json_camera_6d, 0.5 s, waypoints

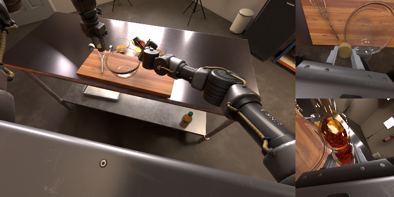R -13 -299 744, -12 -60 79, 58 -69 -43, 47. L -249 -272 677, 0 52 85, 89 39 -24, 38. Camera 668, 0 -52 -86
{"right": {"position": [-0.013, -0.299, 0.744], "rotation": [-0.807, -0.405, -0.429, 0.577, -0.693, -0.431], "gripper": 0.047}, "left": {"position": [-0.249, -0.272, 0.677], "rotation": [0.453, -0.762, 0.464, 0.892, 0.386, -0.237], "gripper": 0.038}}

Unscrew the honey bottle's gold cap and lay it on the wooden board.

{"right": {"position": [-0.020, -0.310, 0.744], "rotation": [-0.956, -0.146, -0.255, 0.268, -0.788, -0.554], "gripper": 0.039}, "left": {"position": [-0.345, -0.243, 0.753], "rotation": [0.537, -0.724, 0.433, 0.843, 0.460, -0.278], "gripper": 0.028}}
